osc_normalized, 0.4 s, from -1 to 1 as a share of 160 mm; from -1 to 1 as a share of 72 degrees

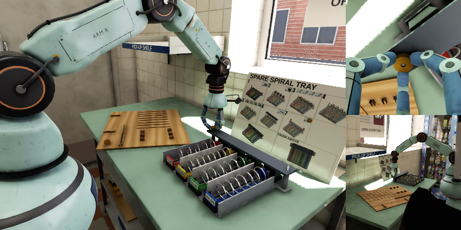R 616 70 88, 1 0 -100, -94 -34 -1, 21, tips 0 -19 145, 16 10 145, -16 9 145. Base. Camera 15 -530 451, 51 78 -35, 83 -55 0

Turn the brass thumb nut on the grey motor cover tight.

[0.000, 0.000, 0.000, 0.000, 0.000, 0.000, 0.63, 0.000, -0.077, 0.030, 0.091, 0.055, 0.042, -0.080, 0.047, 0.034, 0.000, 0.000, 0.000]
